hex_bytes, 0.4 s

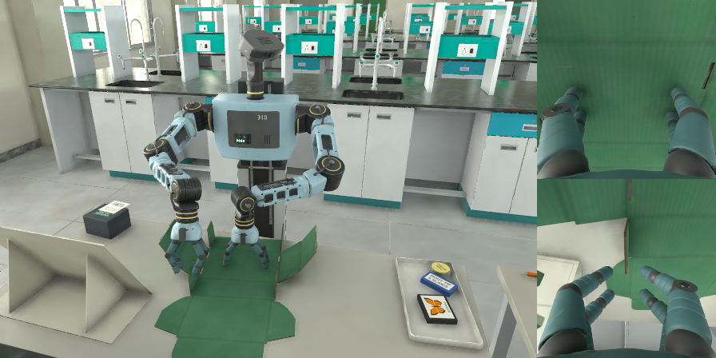R -235 677 938, -2 97 -25, 99 0 -10, 34, tips 19 -25 131, 19 25 131, -19 26 131, -19 -25 131. L -79 756 1076, 0 100 0, 100 0 -10, 112, tips 19 67 131, 19 -66 131, -19 -66 131, -19 67 131. Base. Camera 771, 0 40 92, 100 1 0

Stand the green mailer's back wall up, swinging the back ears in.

8018028E4800800800D5580084C8008007AC8008007AB8008008468008027FD814800800800000800800800800800800800800800800800800800800800
